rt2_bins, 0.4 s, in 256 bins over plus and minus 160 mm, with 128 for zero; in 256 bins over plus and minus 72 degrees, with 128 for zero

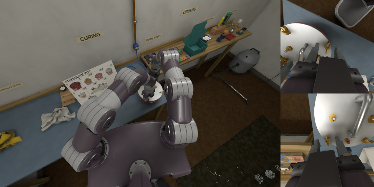R 563 -246 128, 0 0 -100, -49 87 0, 53. L 386 -152 130, 1 0 -100, -49 87 0, 53. Base. Camera 9 -15 886, 49 -10 -87, -20 -98 0

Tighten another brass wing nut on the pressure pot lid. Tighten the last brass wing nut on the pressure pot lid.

0 128 129 127 128 128 180 110 128 128 127 128 128 180 112 128 128 128
